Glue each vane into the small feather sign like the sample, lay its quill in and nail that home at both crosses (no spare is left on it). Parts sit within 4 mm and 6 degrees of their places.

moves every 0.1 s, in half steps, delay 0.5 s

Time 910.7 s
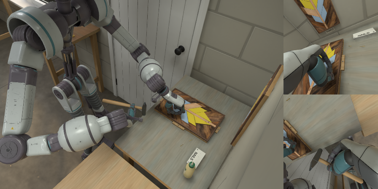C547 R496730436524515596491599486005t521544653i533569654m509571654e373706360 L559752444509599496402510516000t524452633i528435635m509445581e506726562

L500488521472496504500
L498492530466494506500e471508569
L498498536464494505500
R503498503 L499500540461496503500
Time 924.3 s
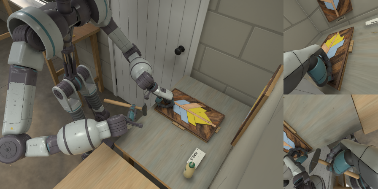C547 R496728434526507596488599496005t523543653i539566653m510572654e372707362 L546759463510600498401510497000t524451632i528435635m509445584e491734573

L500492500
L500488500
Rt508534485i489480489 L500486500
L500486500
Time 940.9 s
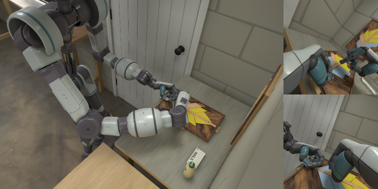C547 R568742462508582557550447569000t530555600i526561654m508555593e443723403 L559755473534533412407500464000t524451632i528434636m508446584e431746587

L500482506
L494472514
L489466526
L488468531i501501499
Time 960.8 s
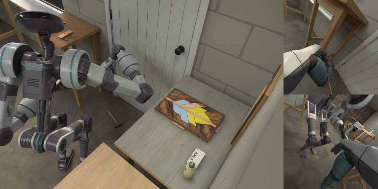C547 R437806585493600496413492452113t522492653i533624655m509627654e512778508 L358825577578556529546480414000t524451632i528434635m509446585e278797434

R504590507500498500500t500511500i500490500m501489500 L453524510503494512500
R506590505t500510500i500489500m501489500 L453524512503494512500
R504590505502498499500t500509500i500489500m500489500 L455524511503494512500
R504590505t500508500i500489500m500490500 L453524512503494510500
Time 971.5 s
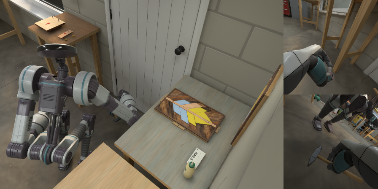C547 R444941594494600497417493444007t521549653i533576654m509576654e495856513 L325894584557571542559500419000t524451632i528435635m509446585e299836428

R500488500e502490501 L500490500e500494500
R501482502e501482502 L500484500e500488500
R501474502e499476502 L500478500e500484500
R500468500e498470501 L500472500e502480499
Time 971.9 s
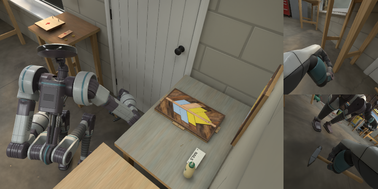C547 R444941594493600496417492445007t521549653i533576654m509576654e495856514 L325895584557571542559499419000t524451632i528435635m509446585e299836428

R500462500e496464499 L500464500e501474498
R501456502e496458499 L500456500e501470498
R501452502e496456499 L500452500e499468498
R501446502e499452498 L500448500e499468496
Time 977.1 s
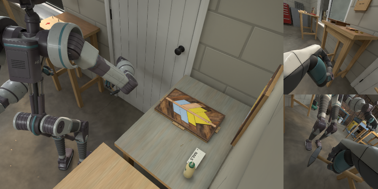C547 R443841594493600496417492445007t521548653i534575654m509576654e485755512 L325795584557571542559499419000t524451632i528435635m509446585e272753432

R503456510e493466504 L502462506502500499500e559484487
R501442510502500499500e492452502 L500446506e561474486
R500436508e494448500 L499440504502500499500e557472489
R500440506e492450500 L499442504e548472492
R501452502e490452501 L501454502e538472493
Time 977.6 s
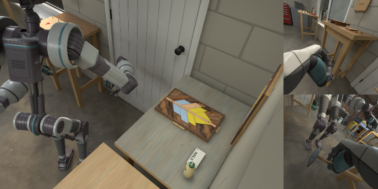C547 R444839594493600496417492445007t521548653i534575654m509576654e485754512 L325793585557571542559499419000t524451632i528434635m509446585e276753431

R501458502500498500500e487452500 L501458502e532472495
R501458502e485452500 L500460500e530472495
R499460498e483454499 L499464498e531472493
R500468492t505534484i497481493m498483492e480456496 L498470494e535474492
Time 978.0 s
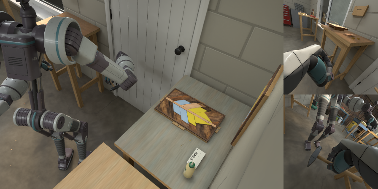C547 R444826597493600498417493445007t521548653i534575654m509576654e483743512 L325780586558570543559501419000t524451632i528434635m509446585e287747429

R496482487498500499500e472460498 L500478492498500501500e537476491
R495500483496500499500e474480497 L499498490496500501500e535484490
R498508486 L498508492496500501500e523494493
hold
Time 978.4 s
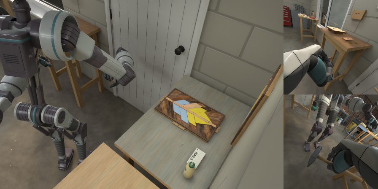C547 R444818597493600498418493444007t521548653i534575654m509576654e480733513 L325772586558570543559501419000t524451632i528434635m509446585e294741428

hold
Li500502499
R499494502
R500478500500504500500 L506490507499504504500e479506513
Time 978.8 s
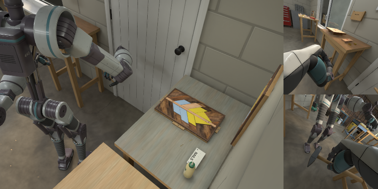C547 R443818593493600495418491444007t521548653i534575654m508576654e475728512 L325771584557571541559499419000t524451632i528434635m509446585e301738426

R504456499500510500500 L514478512498508509500e450512527
R507432496499514498500 L521466521498514515500e429518548
R507416494499518498500 L524460526497518518500e416520569
R507404494502520499500 L528454531496520520500e409522588
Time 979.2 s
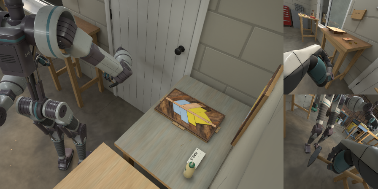C547 R444817593493600496418492444007t521548653i534575654m508576654e475728512 L325770584557571541559499419000t524451632i528435635m509446585e301738426

R507406489499520498500 L529456529494520521500e411520600
R507408488498520499500 L529456529494520523500e430520602
R508406493500520500500 L529454529496520522500e455518603
R508406493500520500500 L529454529496520520500
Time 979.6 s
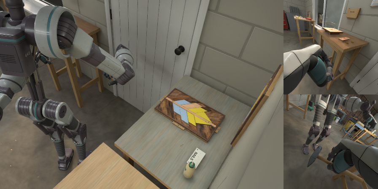C547 R445804593494600497412493452007t521548653i534575654m508576654e481727505 L329765588554577535551503414000t524451632i528435635m509446585e287741435

R510408491500520500500 L531456528494520521500
R507408489500520500500 L532454530494520521500i500501499
R508408491499520498500 L531454528496522520500
R506406492499518498500 L529456529496522520500
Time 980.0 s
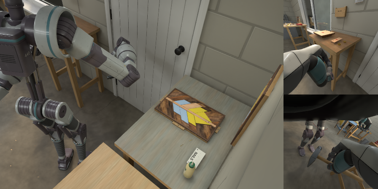C547 R446784591495600498406495466007t521548653i534575654m508576654e489723497 L335756594545586525537507408000t524451632i528435635m509446585e273746456

R507406489499518498500 L529456529496520520500
R507408489500520500500 L531456528494520521500
R508408491500520500500 L531456528494520523500
R508408491499520498500 L531456528496520522500
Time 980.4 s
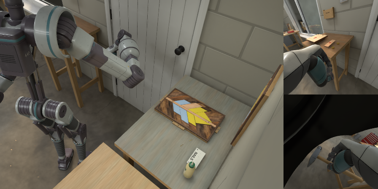C547 R448765588497600499402497481007t521548653i534575654m508576654e496719491 L341747600534593515522508403000t524451632i528434635m509446585e271749479

R508406491499520498500e521478492 L531456528496520520500
R508406491500520500500 L531458528494520521500
R506408492500520500500 L531458528494520521500
R506424492500516500500i496481492 L525464522496516516500
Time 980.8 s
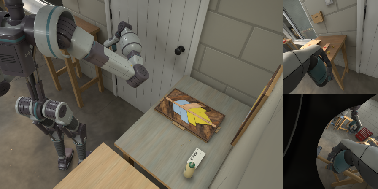C547 R450745586498600500400498495007t521548653i534575654m508576654e502713487 L347738605520598507506506400000t524451632i528434635m509446585e272748503

R505446494500512500500 L519474515497510511500
R501472496 L511486507498506507500
hold
R500496500
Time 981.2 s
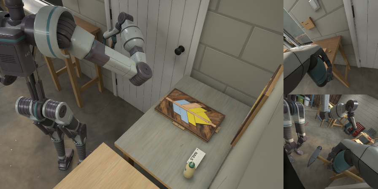C547 R451726584500600500401500510007t521548653i534575654m508576654e507708486 L353730611505600502490502400000t524451632i528434635m509446585e277744526

hold
hold
hold
B500500498
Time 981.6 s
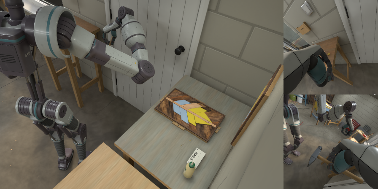C547 R452718584500600500401500515007t521548653i533575654m508576654e509705485 L355726613499600500485500401000t524451632i528434635m509446585e280742534

B500498491
B500496480
B500493467
B499491456
B499489446
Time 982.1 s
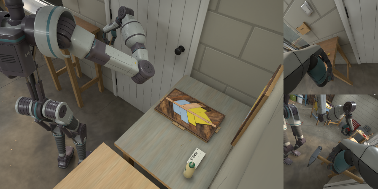C547 R452718584500600500401500515007t521548653i533575654m508576654e509705485 L355726613500600500485500401000t524451632i528434635m509446585e280742534

B499487437
B499486430
B499485426
B499484423
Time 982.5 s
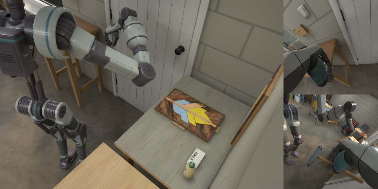C547 R461718577500600500403500522007t521548653i533575654m508576654e511705471 L367726613500600500478500402000t524451632i528434635m509446585e288742540

B499484422
B498484422
B498485425
B499486431
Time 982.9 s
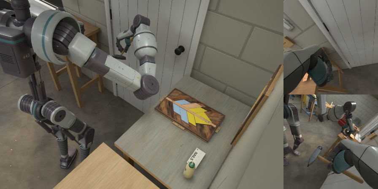C547 R484718554500600500409500541007t521548653i533575654m508576654e513705439 L399726608500600500460500409000t524451632i528434635m509446585e308742552

B499488438
B499489446
B499491455
Rt505533485i497480492m500484492 B500493467
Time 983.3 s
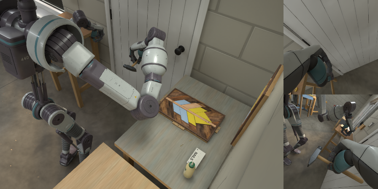C547 R506718521500600501421499561007t521548653i533575654m508576654e507705403 L435726593499600500440500420000t524451632i528434635m509446585e334742559

B500496479
B500498490
B501501494
B502503490
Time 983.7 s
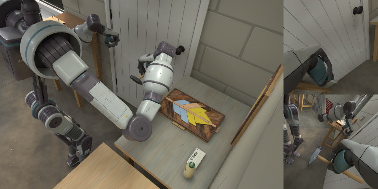C547 R516718492500600501433499574007t521548653i533575654m508576654e498705378 L460726576499600500426500432000t524451632i528434635m509446585e352742561

R501498502498500501500 B504505480
R500498500 B506506470
B508508462
B510510454
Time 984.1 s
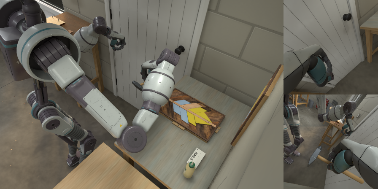C547 R519718483500600501437499578007t521548653i532575654m509576654e495705372 L467726570500600500423500437000t524451632i528434635m509446585e357742562

B512511447
B513513440
B514514434
B515515429
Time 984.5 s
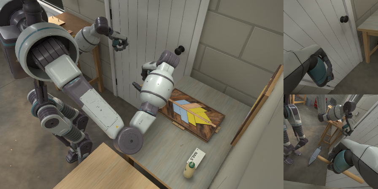C547 R520718477500600500442500582007t521548653i532575654m509576654e487705367 L474726567500600500419500442000t524451632i528434635m509446585e365742566

B516516425
B517516421
B518517419
B518517417
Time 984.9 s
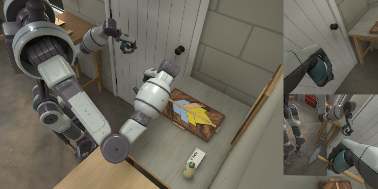C547 R521718461500600500456500590007t521548653i532575654m509576654e470705357 L490726557500600500410500456000t524451632i528434635m509446585e384742575

B518517417
B518517417
B518517419
B517517422
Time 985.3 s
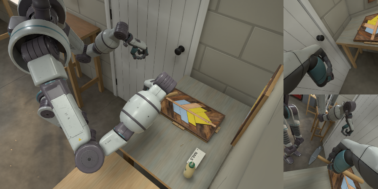C547 R517718438500600500478500598007t521548653i532575654m509576654e444705348 L510726539500600500403500478000t524451632i528434635m509446585e411742580

B516516425
B515515429
B514513435
B513512441
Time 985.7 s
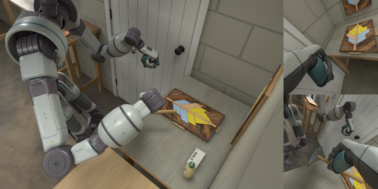C547 R508718415500600500503500600007t521548653i532575654m509576654e415705346 L526726514500600500400500502000t524451632i528434635m509446585e440742579

B511511447
B509510455
Li501502500 B508508463
B506506471
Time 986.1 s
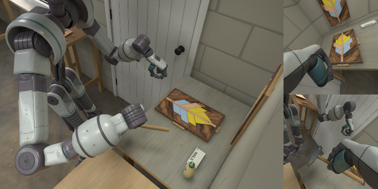C547 R496718397500600500525500597007t521548653i532575654m509576654e390705350 L534726490500600500403500524000t524451632i528434635m509446585e465742572

Rt504533485m499485493 Li500502499 B504505480
B502503489
hold
hold
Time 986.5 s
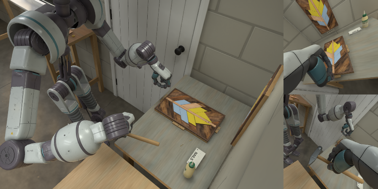C547 R485718386500600500539500592007t521548653i532575654m509576654e375705355 L537726473500600501408500538000t524451632i528434635m509446585e479742565

hold
hold
hold
R514504504500510500500
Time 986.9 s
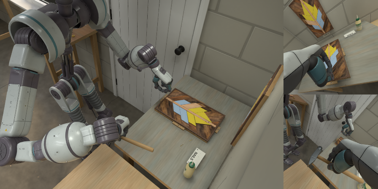C547 R481718383500600500544500590007t520548653i532575654m508576654e371705357 L538726467500600500410500543000t524451632i528435635m509446585e483742562

R528510508500522500500
R538518514502530499500
R544520516501534498500
R547520517501536498500
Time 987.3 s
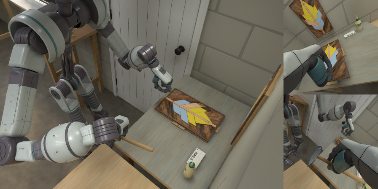C547 R481718383500600500543500590007t520548653i532575654m508576654e371705357 L538726467500600500410500543000t524451632i528435635m509446585e483742562

R546520515499538498500
R547522517499538498500
R547520517501538498500
R547520517501538496500e516538533 Li501501500
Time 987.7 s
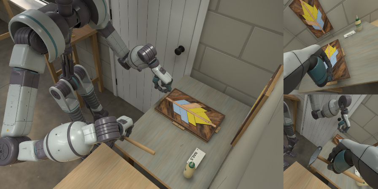C547 R487721385500600501558499581007t520548653i532575654m508576654e373709360 L538726467500600500410500543000t524451632i528435635m509446585e483742562

R546520515499538496500e519540536
R547520517499538498500 Li500501499
R549520517501538498500 Li500501499
R549522517501538496500
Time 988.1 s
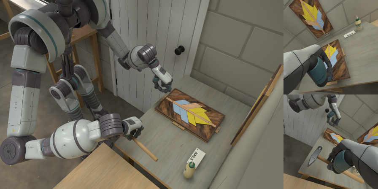C547 R497726389501600501578499562007t520548653i532575654m508576654e376715365 L538726467500600500410500543000t524451632i528435635m509446585e483742562

R547522517499538496500
R547518517499538496500
R547520517499538498500
R549520517498538499500
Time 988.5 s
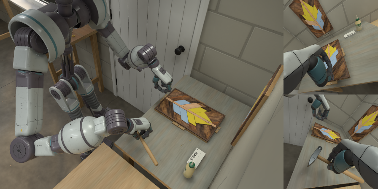C547 R508731392502600501592498538007t520548653i532575654m508576654e381723372 L538726467500600500410500543000t524451632i528435635m509446585e483742562

R549522517498536499500
R549520517497538497500
R547522519497538497500
R547520519499538496500
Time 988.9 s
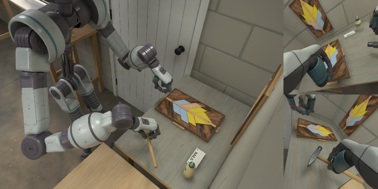C547 R518736396504600501599496511007t520548653i532575654m508576654e388730381 L538726467500600500410500543000t524451632i528434635m509446585e483742562

R547520517499538498500
R549520517498538499500
R549520519498538499500
R547520519497536497500
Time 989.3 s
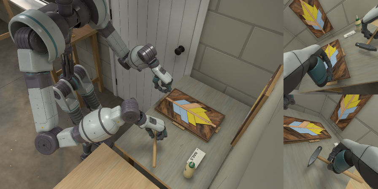C547 R528741399505600499598495483007t520548653i532575654m508576654e398737392 L538726467500600500410500543000t524451632i528434635m509446585e483742562

R545520518497536497500
R538516514498530499500t503533485 Li500502499
R528510510498522499500e532498518
R514504506
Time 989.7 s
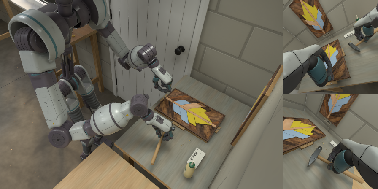C547 R538746403505600497590494457007t520548653i532575654m508576654e409742405 L538726467500600500410500543000t524451632i528434635m509446585e483742562

hold
hold
hold
hold
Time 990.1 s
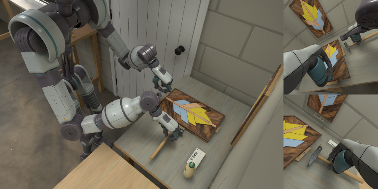C547 R547750406505600495577493437007t520548653i532575654m508576654e418743414 L538726467500600500410500543000t524451632i528435635m509446585e483742562

hold
R496512495
R495526491501502498500
R493528492
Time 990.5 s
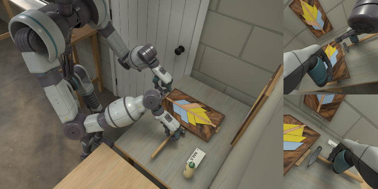C547 R548750406506600494575492435007t520548653i532575654m508576654e419743414 L538726467500600500410500543000t524451632i528435635m509446585e483742562

R497518497
R499512498 Li500501499
R500512500
R500508500
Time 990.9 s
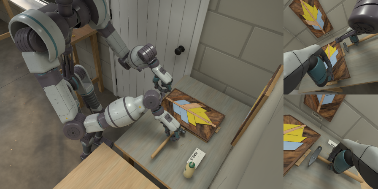C547 R548752405506600494575492435007t520548653i532575654m508576654e417744414 L538726467500600500410500543000t524451632i528435635m509446585e483742562

hold
hold
hold
R500508500t503525490i499485494m500488495
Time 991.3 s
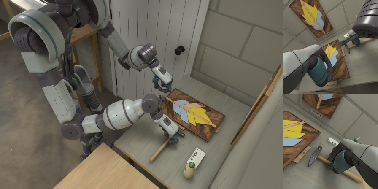C547 R547756405506600494575491434007t520548653i532575654m508576654e415744415 L538726467500600500410500543000t524451632i528434635m509446585e483742562

Rt501509497i500495498m500496498
Rt500499500i500501500m499500500
Rm499500500
Rt500499500i499500500m500500499
R499508502t500499500i499500500
Rt500496500i500502500m500502500
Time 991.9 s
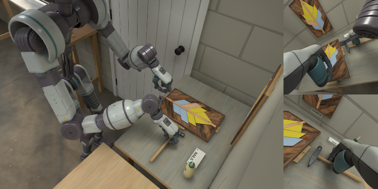C547 R547756405507600495575491434008t520548653i532575654m509577654e415744415 L537726467500600500410500543000t524451632i528434635m509446585e483742562

Rt501489500i500507500m500506500
Rt502480500i501512499m501511500
Rt502476501i502510500m501511500
Rt502478501i502504500m501505500
Rt501483501i501499500m500499500
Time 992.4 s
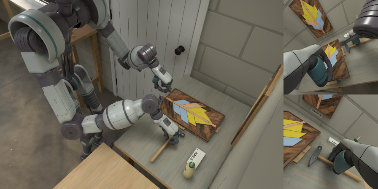C547 R547757405507600494575491434011t519548652i531578655m508580654e415744415 L537726467500600500410500543000t524451632i528434635m509446585e483742562

Rt501487501i500497500
Ri500497500m500497500
Rt500492502m500497501
Rt500494502
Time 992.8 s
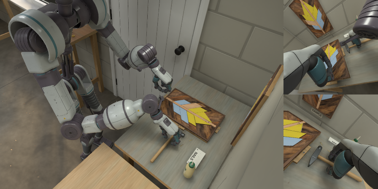C547 R547756405507600495575491434039t522531652i533589654m509591654e415744415 L538726467500600500410500543000t524451632i528434635m509446585e483742562

Rt500496502m500498500
Rt499496502
Rt499497502
R500510500498500501500t499497501
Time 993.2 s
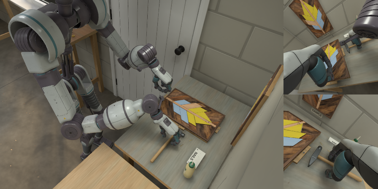C547 R547756405507600495575492434041t522525652i534586654m509587654e415744415 L538726467500600500410500543000t524451632i528434635m509446585e483742562

Rt499498500
Rt499498500
Rt499499500
Rt499500500
Rt499501500
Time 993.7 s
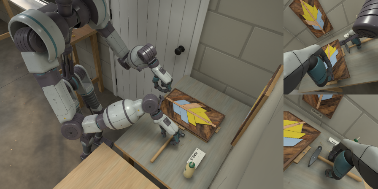C547 R547756405507600495575492434038t522527654i534586654m509586654e416744415 L537726467500600500410500543000t524451632i528434635m509446585e483742562

hold
Rt499502500
R499508498
R499492498t499503500
R499472498t499503500
R499450498t500502500
R500444500e521488485
R499454502
R498466501
